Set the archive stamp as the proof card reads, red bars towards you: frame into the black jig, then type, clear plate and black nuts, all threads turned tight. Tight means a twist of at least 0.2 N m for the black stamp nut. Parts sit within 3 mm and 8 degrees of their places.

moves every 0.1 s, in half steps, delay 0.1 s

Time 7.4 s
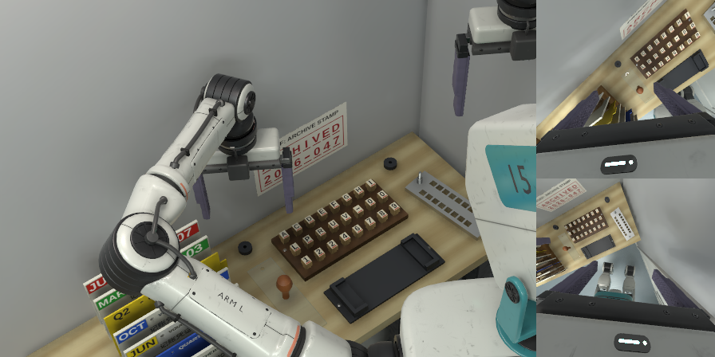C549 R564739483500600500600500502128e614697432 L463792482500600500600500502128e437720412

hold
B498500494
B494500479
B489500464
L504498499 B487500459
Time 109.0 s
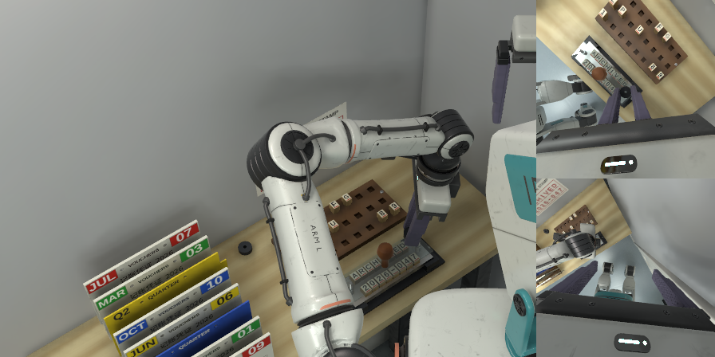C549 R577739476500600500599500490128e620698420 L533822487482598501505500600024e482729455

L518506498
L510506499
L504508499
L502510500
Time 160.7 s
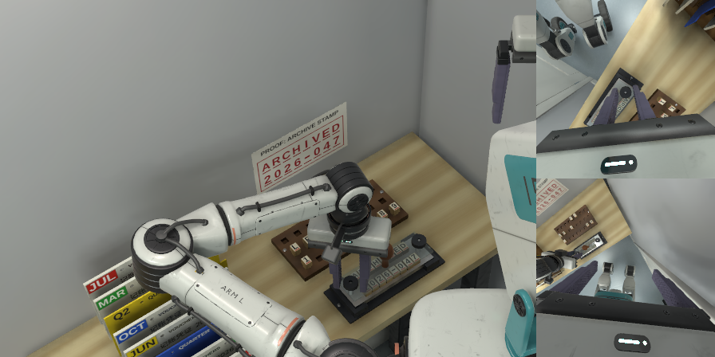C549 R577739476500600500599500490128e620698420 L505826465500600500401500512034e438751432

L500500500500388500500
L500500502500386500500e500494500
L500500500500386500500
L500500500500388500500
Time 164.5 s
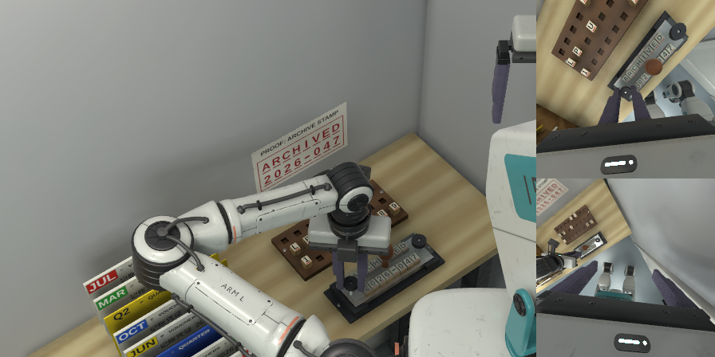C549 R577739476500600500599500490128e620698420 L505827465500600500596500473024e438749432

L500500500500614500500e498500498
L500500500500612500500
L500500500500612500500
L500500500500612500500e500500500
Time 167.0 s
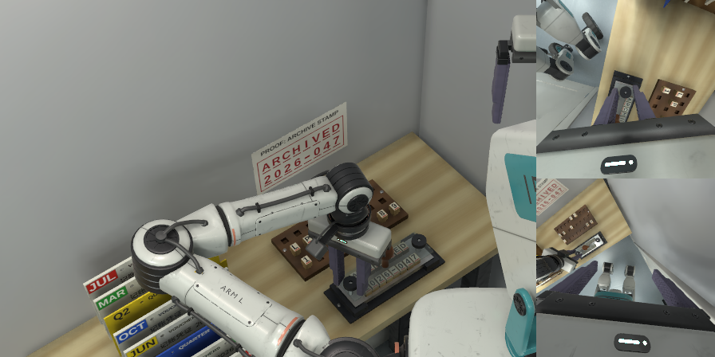C549 R577739476500600500599500490128e620697420 L505827465500600500410500543034e438751432

L500500500500386500500
L500500500500386500500e500496500
L500500500500386500500
L502500500500386500500
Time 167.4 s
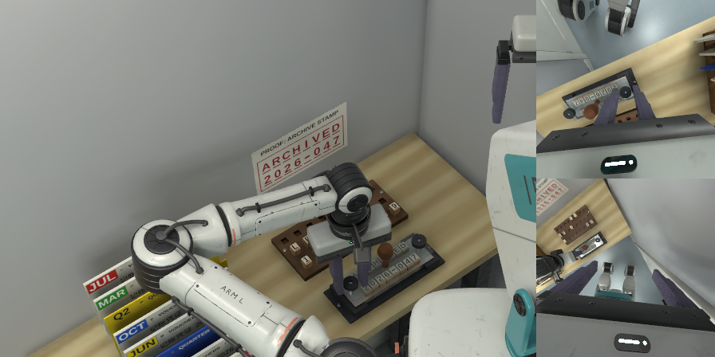C549 R577739476500600500599500490128e620697420 L505827465500600500409500458034e438751432

L500500500500386500500e502492500
L500500500500386500500
L500500500500386500500
L500500500500386500500
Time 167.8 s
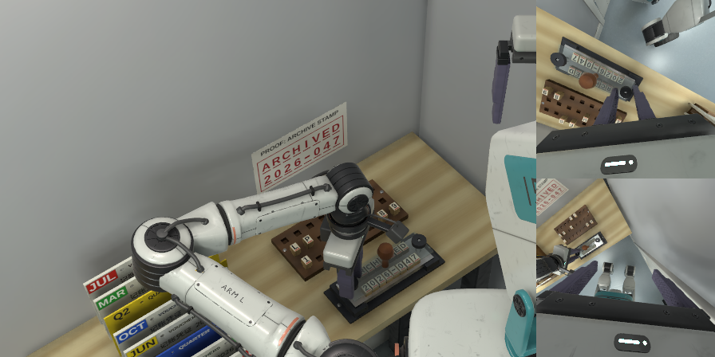C549 R577739476500600500599500490128e620698420 L505827465500600500474500403034e438750432

L500500500500386500500e500494500
L500500500500386500500
L500500500500386500500
L500500500500386498500
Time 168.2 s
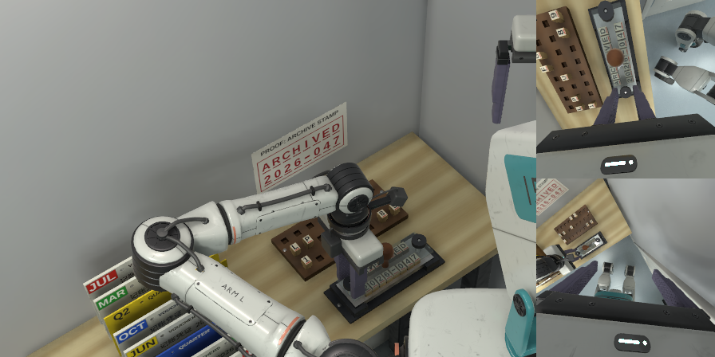C549 R577739476500600500599500490128e620698420 L505827465500600500557501418034e438749432

L500500500500386498500e500496498
L500500500498386500500
L500500500498386500500
L500500500500386500500e502492500
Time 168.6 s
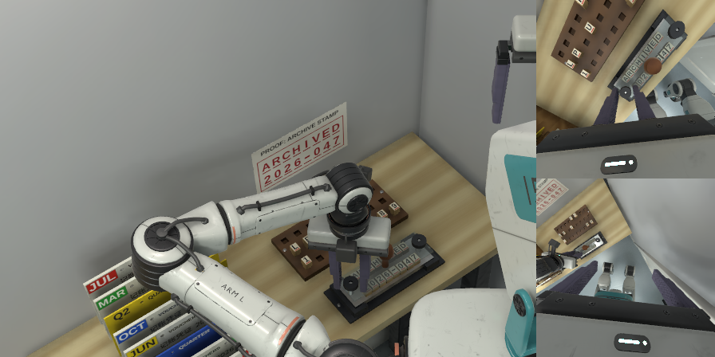C549 R577739476500600500599500490128e620698420 L505827465500600500600500491034e438749432

L500500500500386500500
L500500500500388500500
L500500500500386500500
L500500500500390500500e500496500
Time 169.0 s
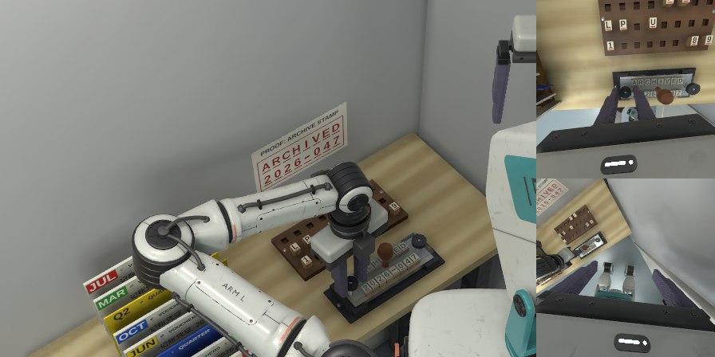C549 R577739476500600500599500490128e620698420 L505827465500600500571500570034e438749432

L500500500500408500500
L500500500500430500466
L500500500500460500500
hold
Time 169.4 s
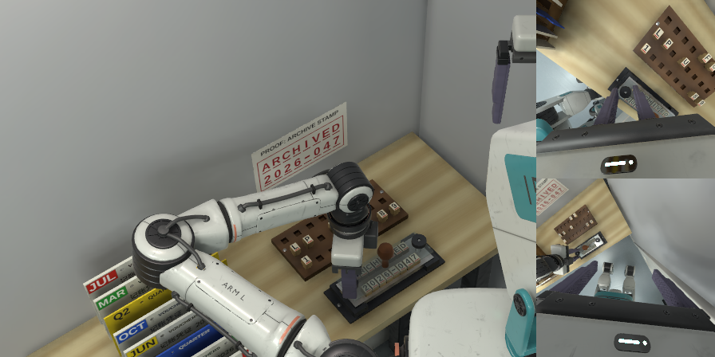C549 R577739476500600500599500490128e620698420 L505827465500600500509500600034e438748432

hold
hold
hold
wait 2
L500500500500548500500
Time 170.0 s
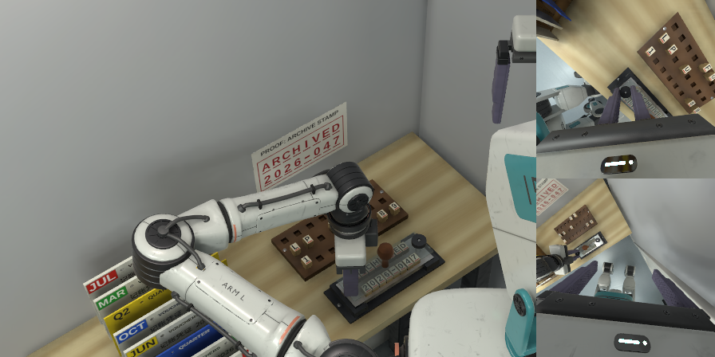C549 R577739476500600500599500490128e620698420 L505827465500600500503500600024e438748432

L500502500500596500500e500500500
L500502500500612500500
L500502500500614500500
L500502500500614500500e500500500
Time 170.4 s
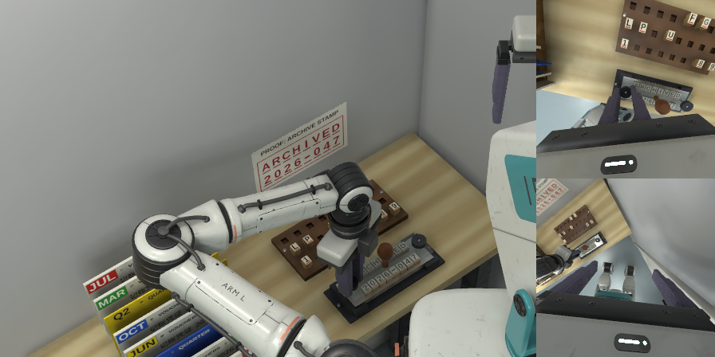C549 R577739476500600500599500490128e620698420 L505827465500600500565500576024e438749432

L500502500500614498500
L500502500500614498500
L502502500500614500500e498502500
L502502500500614500500
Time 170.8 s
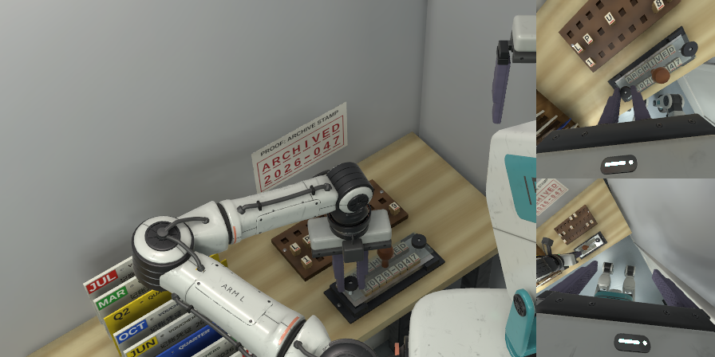C549 R577739476500600500599500490128e620698420 L505827465500600500600500499024e438749432

L500502500500614500500
L500502500500614500500e500500498
L500502500500614500500
L500502500500614500500
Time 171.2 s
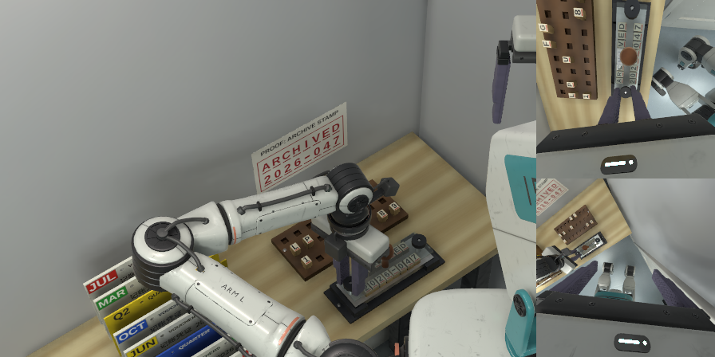C549 R577739476500600500599500490128e620698420 L505827465500600500563500423024e438750432

L500502500500614500500e500498500
L500502500500614500500
L500502500500614500500
L500502500500614500500
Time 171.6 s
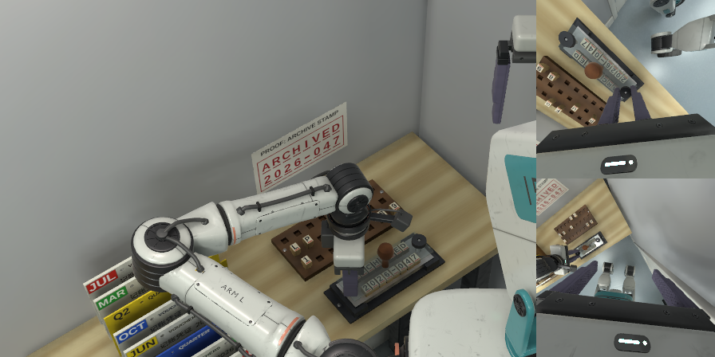C549 R577739476500600500599500490128e620698420 L505827465500600500481500402024e438750432

L500502500500614500500e500500500
L500502500500614500500
L500502500500614500500
L500502500500614500500
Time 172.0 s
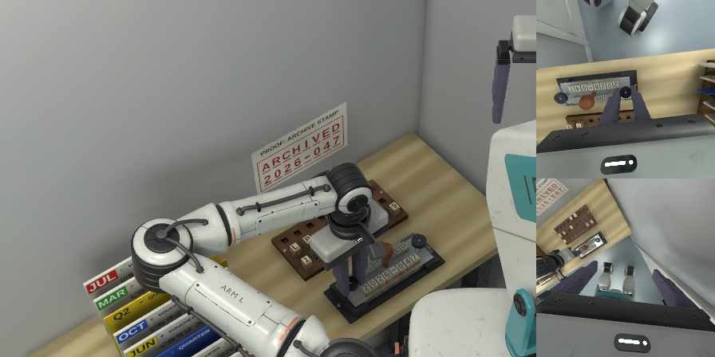C549 R577739476500600500599500490128e620697420 L505827465500600500413500451024e438750432

L500502500500614500500e500498500
L500502500500614500500
L500502500500610500500
L500502500500594500500
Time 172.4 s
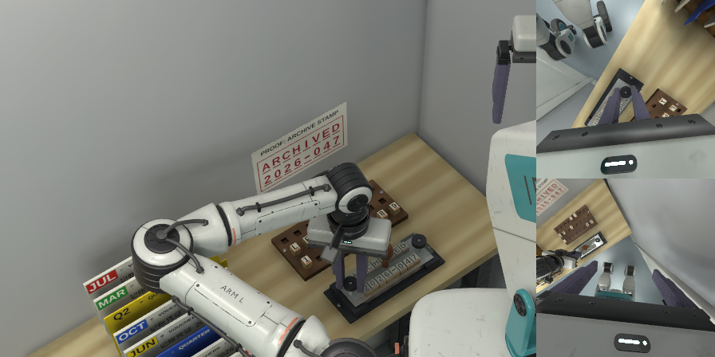C549 R577739476500600500599500490128e620698420 L505827465500600500406500535024e438751432

L500502500500572500510e500498500
L500502500500538500500
L500502500500512500500
hold
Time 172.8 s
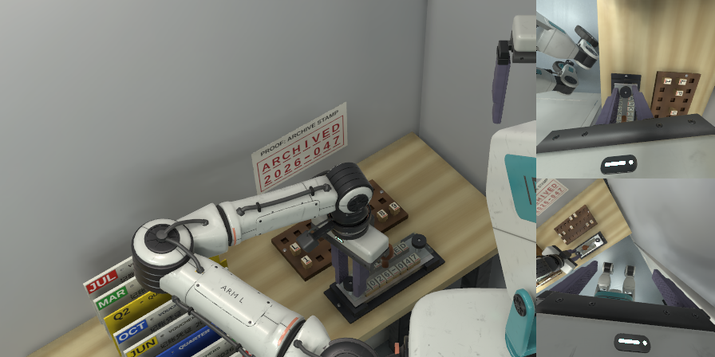C549 R577739476500600500599500490128e620698420 L505827465500600500430500571034e438751432

hold
hold
L500498500500454500500
L500498500500410500500
L500498500500396500500e502494500
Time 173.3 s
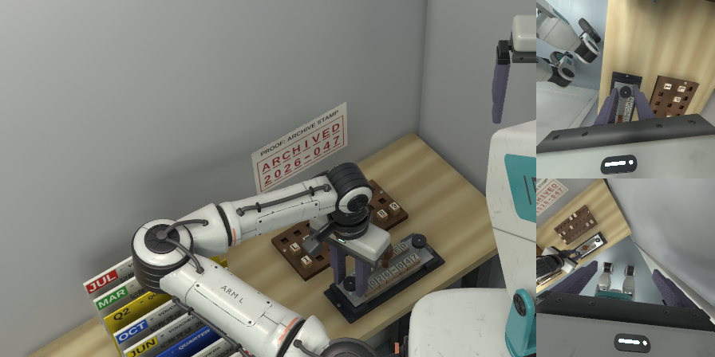C549 R577739476500600500599500490128e620698420 L505827465500600500415500553034e438751432

L500500500500394500500
L500500500500394500500
L500500500500394500500
L500500502500394500500e500494500
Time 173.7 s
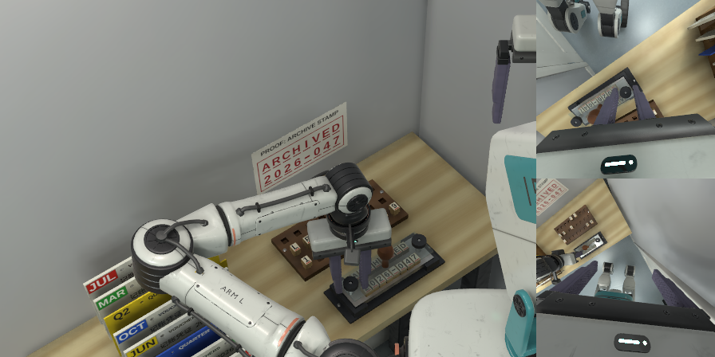C549 R577739476500600500599500490128e620698420 L505827465500600500401500485034e438751432

L500500500500394500500
L500500500500394500500
L500500500500394500500
L500500500500394500500e504492501
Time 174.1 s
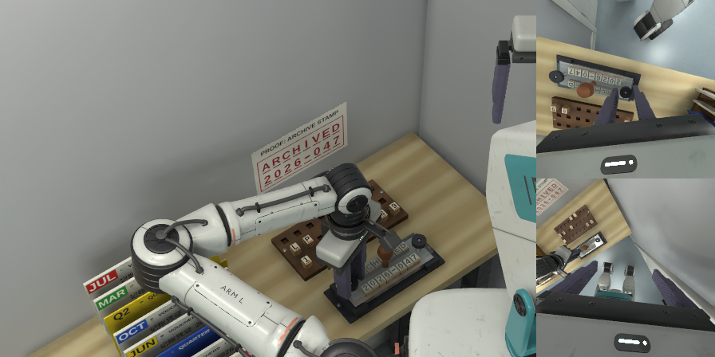C549 R577739476500600500599500490128e620698420 L505827465500600500443500418034e438751432

L500500500498394500500
L500500500498394500500
L500500500500396500500
L500500500500396500500
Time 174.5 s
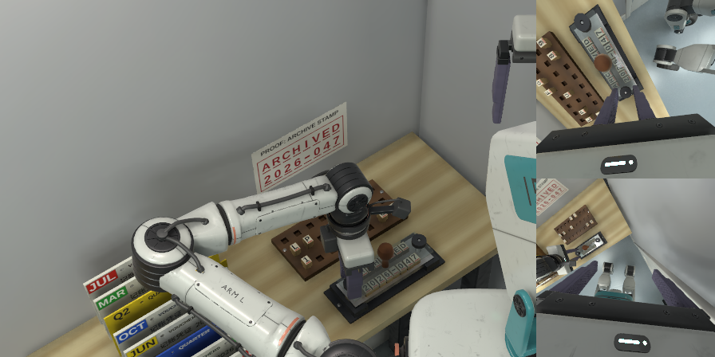C549 R577739476500600500599500490128e620698420 L505827465500600500530500404034e438750432

L500500500500394500500e500494500
L500500500500394500500
L500500500500394500500
L500500500498394500500e500494500
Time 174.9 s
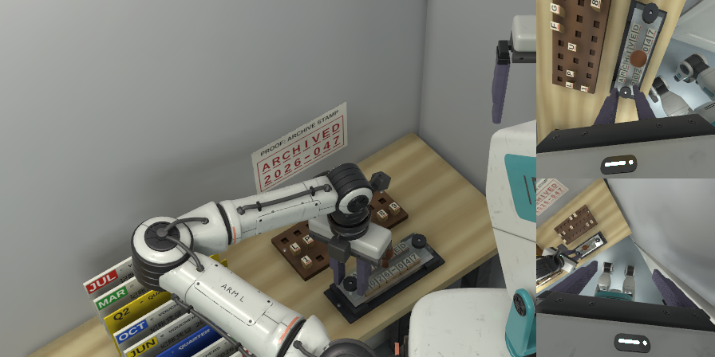C549 R577739476500600500599500490128e620698420 L505827465500600501584500446034e438749432

L500500500498394500500
L500500500500394500500
L500500500500398500500
L500500500500412500500
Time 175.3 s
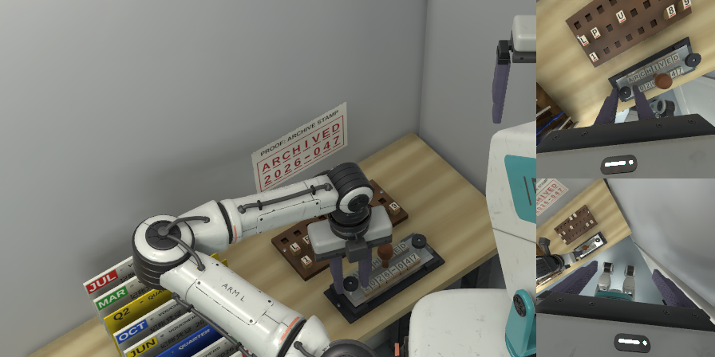C549 R577739476500600500599500490128e620698420 L505827465500600500594500534034e438749432

L500500500500430500466e498496498
L500500500500462500500
L500500500500488500500
hold
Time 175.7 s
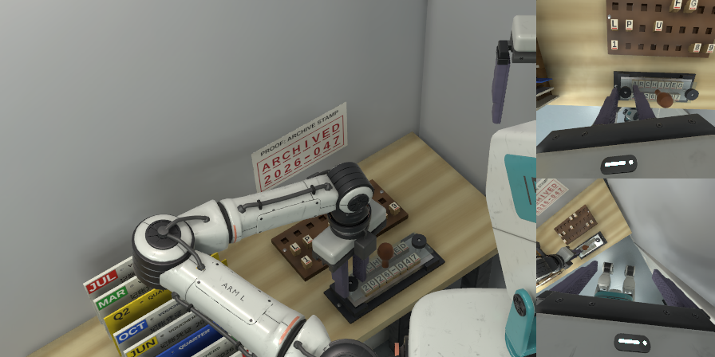C549 R577739476500600500599500490128e620698420 L505827465500600500572500569034e438749432

hold
hold
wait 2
L500500500502546500500
L500502500502592500500e500498498
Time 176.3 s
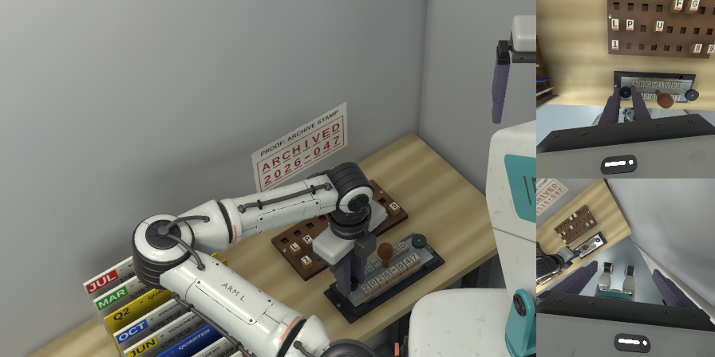C549 R577739476500600500599500490128e620698420 L505827465500600500572500570024e438749433

L500502500500606498500
L502502500500606500500
L502502500500608500500
L500502500500608500500e500502500
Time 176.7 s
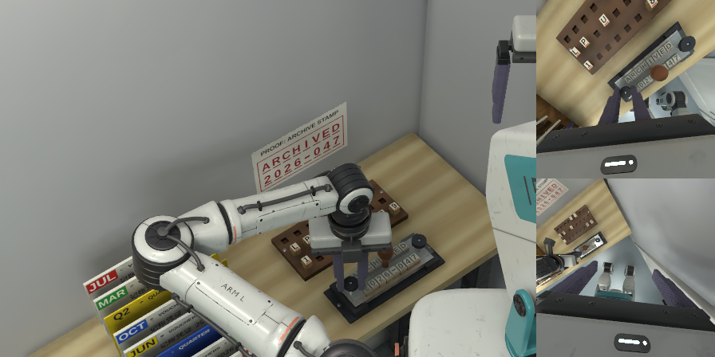C549 R577739476500600500599500490128e620698420 L505827465500600500600500492024e438749432

L500502500500606500500
L500502500500606500500
L500502500500608500500e500502500
L500502500500608500500
